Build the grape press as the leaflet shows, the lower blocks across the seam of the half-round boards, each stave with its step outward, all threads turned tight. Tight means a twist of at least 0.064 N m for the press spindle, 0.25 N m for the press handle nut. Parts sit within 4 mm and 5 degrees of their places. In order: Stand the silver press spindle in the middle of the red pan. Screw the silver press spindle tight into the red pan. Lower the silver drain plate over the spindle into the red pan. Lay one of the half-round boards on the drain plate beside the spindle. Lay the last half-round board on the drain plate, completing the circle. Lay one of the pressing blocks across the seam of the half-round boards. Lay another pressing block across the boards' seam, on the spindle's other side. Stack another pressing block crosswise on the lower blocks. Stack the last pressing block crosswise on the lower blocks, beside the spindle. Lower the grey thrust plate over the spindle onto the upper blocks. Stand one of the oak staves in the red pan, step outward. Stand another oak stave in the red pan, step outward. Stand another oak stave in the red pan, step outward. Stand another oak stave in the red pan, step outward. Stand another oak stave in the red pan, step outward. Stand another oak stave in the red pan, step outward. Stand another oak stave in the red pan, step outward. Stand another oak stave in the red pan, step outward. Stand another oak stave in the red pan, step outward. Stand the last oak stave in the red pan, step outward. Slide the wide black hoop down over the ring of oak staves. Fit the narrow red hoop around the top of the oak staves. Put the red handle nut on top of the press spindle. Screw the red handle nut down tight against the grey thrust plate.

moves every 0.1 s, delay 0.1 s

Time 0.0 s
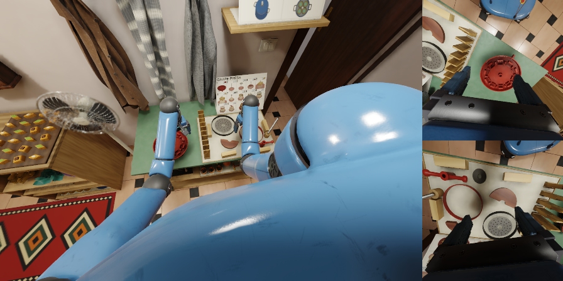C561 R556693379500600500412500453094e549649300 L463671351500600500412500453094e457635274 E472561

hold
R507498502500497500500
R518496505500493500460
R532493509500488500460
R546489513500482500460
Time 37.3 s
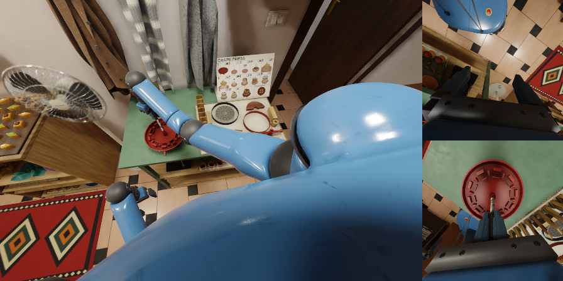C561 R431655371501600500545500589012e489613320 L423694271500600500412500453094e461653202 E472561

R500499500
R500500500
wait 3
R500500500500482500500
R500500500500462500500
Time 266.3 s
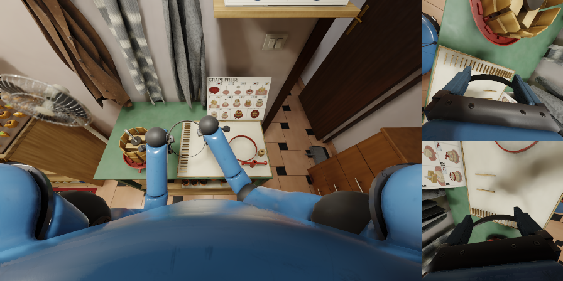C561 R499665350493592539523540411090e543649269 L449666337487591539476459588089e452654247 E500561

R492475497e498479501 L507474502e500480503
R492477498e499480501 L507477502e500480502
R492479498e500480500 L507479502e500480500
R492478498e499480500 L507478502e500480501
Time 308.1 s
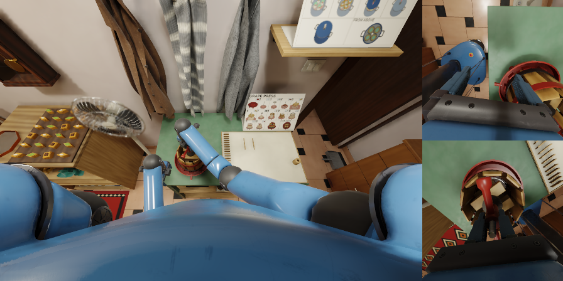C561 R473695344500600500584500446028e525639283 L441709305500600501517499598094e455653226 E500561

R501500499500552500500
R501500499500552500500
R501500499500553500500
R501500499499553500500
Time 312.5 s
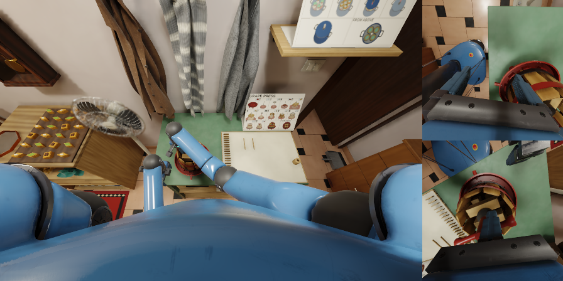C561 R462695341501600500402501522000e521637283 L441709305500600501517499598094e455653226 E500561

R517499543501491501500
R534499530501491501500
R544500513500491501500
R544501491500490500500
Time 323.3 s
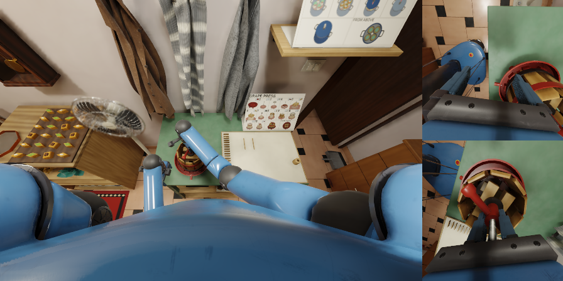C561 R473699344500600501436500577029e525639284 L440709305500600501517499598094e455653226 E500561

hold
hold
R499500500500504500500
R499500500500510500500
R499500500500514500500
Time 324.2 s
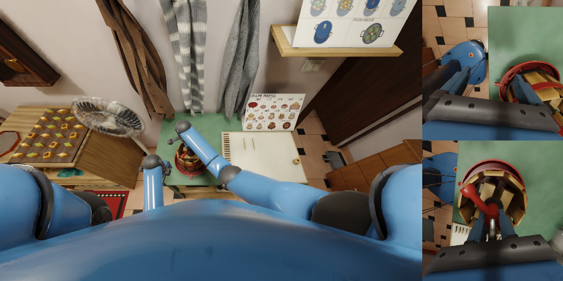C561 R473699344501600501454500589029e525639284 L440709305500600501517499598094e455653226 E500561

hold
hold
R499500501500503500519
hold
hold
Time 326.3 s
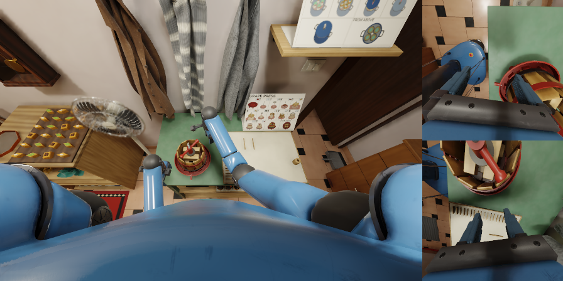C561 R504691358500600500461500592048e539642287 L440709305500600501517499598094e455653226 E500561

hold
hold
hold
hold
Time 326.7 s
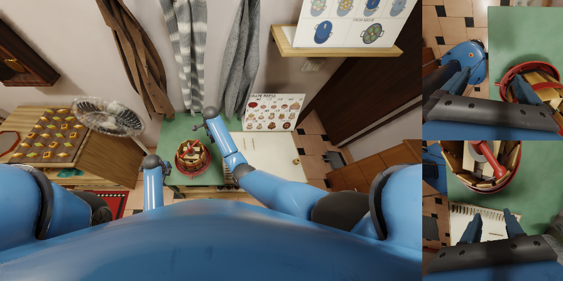C561 R505691358501600501461500592048e539642287 L441709305500600501517499598094e455653226 E500561

hold
hold
hold
hold
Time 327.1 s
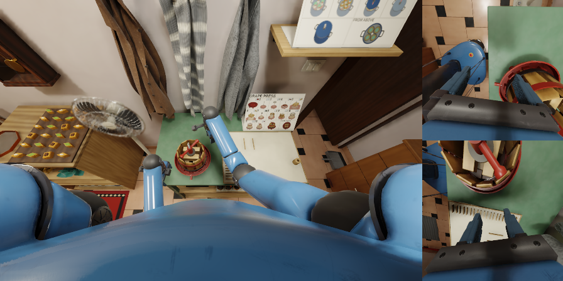C561 R505691358501600501461500592048e539642287 L441709305500600501517499598094e455653226 E500561

hold
hold
hold
hold
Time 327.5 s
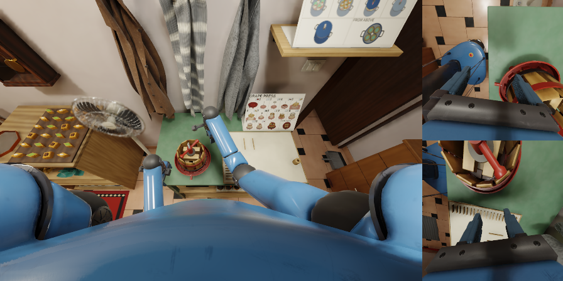C561 R505691358501600501461500592048e539642287 L441709305500600501517499598094e455653226 E500561

done
